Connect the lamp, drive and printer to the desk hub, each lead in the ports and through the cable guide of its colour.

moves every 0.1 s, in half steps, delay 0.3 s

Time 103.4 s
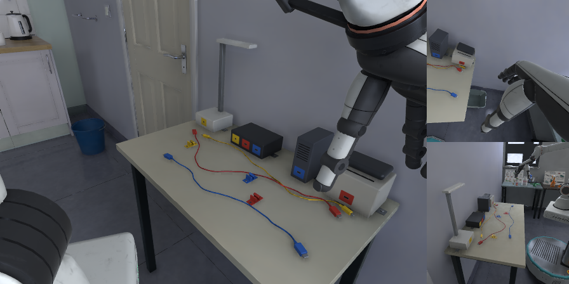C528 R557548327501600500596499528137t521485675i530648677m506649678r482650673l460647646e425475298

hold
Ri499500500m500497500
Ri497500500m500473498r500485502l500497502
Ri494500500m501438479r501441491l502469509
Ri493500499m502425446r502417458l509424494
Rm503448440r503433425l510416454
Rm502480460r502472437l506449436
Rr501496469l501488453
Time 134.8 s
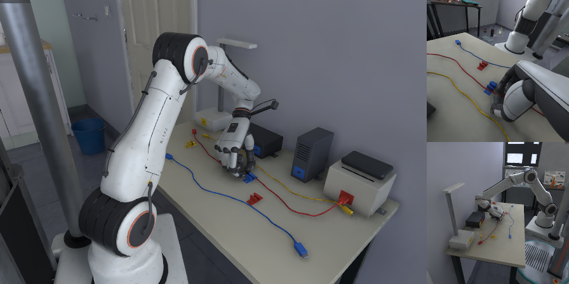C528 R531631438527594479437500422000t525551654i526582656m509561605r486557594l470556584e483528400

Ri500496501
Rt500503501i501496500
Rt500503501i501495500
Rt500504500i501495499
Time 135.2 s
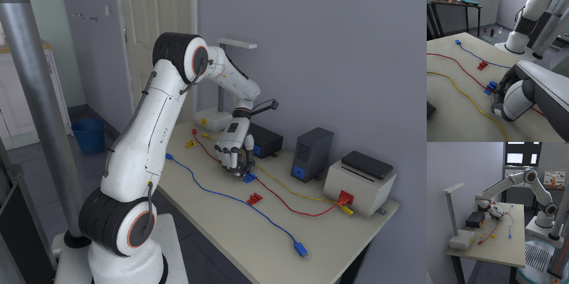C528 R531631438527594479437500422000t525554654i526576657m509561605r486557594l470556584e483528400

Rt499504500
Rt499502499m500500499r500500499
Rt500505497i501494496m500500496r500500496l501501497
Rt500508496i501491495m500499495l501501496
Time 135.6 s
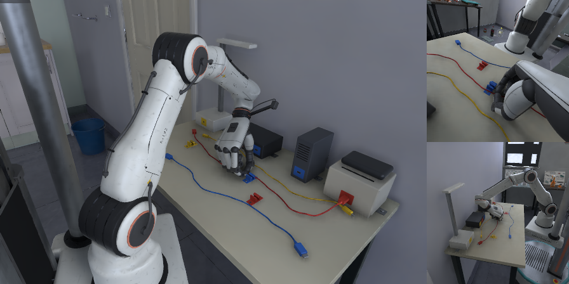C528 R530631438527594479437500422000t525556655i527574657m509561605r486557594l470556584e483528400

Rm500500495r500500496
Rm500500495r500500496l501501496
Rm500500496r500500496
Rm500500496r499501496l500501497
Rm500500496r499501496l500500497
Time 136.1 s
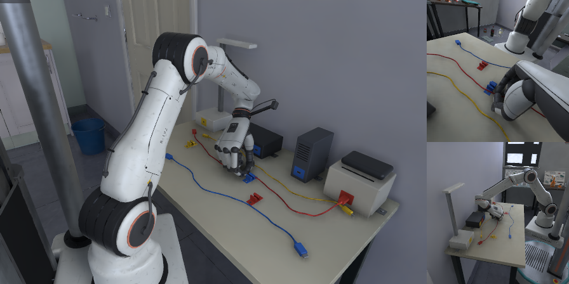C528 R531631438527594479437500422000t525556654i527574657m509562599r486557588l470557580e483528400

R500502497m500500496r500501496l500501497
R500492497m500500496r500501496l500501497
R499480493m500501497l500501497
R498464478504500505500t501507497i502493496m500502498r499502498l500501498
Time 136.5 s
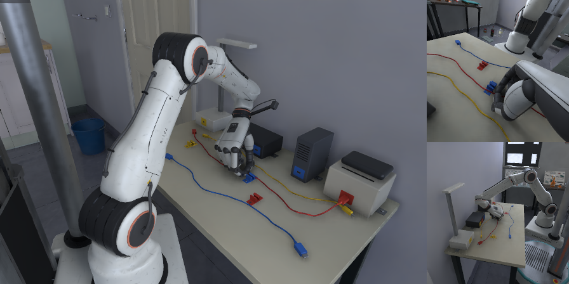C528 R531631438527594479437500422000t525556654i527574657m510562593r486558583l470558575e483528400

R495458458507502509500t500505498i501495497m500502498r499502498
R495468425512504516500i501494496
R494482401517504522500t500506497i501493496r500502499
R494494401517504522500t501507496i502492495
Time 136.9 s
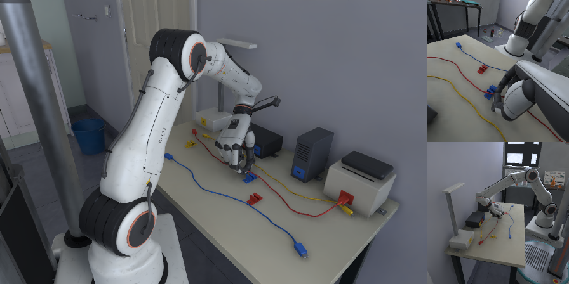C528 R530625434523595481437500422000t525556655i527574657m510563590r486560580l469559573e482524395

R493500419514504517500t501508496
R495502445510504513500i501491495
R497502464505502509500i501491495
R499500483
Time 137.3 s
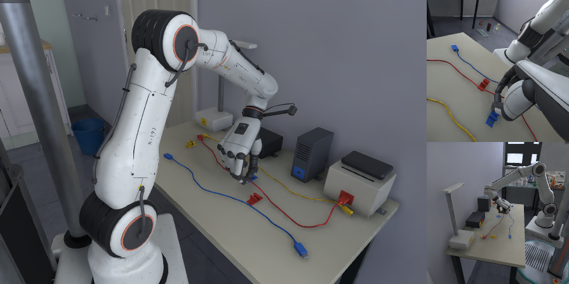C528 R528623415509599493435501424000t525556655i527574657m510564589r486561579l469560572e479515378

Ri502492495
Rt500505498i501494497
Rt500504498i501496497m500500501
Rr500499501l501499501
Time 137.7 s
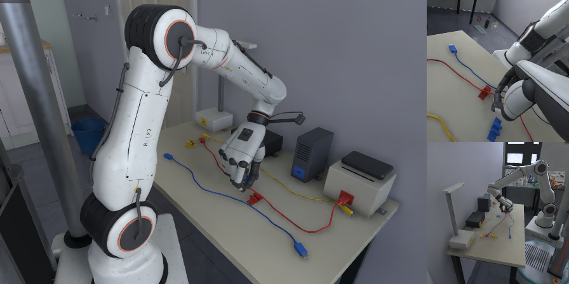C528 R528623411505600496434500425000t525556655i527574657m510564589r486561579l469560572e478514376

Rm500500502
hold
Rr500500501
R499500496
R503504490501500502500
R503508485505500504500
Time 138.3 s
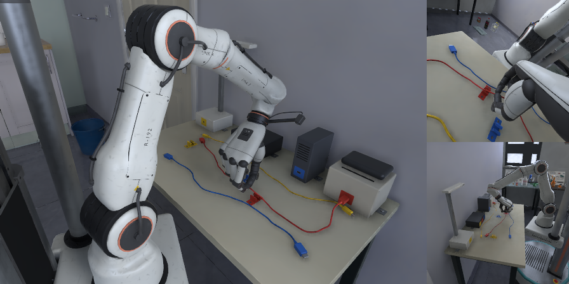C528 R528623411505600495434500425000t525556654i527574657m510564591r486560581l469559573e478514376

R503516485509500508500l500500501
R501520492511500511500
R502522496512500516500
R500520497512500516500l501500500
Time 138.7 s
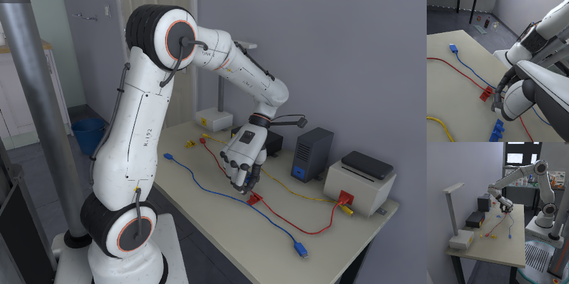C528 R528626409502600499434500425000t525556654i527574657m510564591r486560581l469559574e479514375

R500516497511500511500
R499512498509500508500
R499506498
Ri501494498
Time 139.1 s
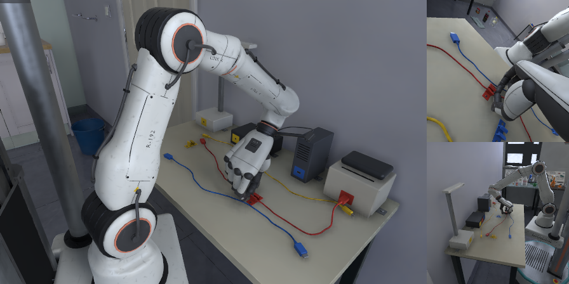C528 R528630409491599507434500425000t525556654i527574657m510564591r486560581l469559574e483516375

Rt500505498m500500499r499501499l500500499
Rt500506498i501493497r499501498
Rt500507497i501492496l500501499
Rt500508497m500500499
Ri501491496
hold
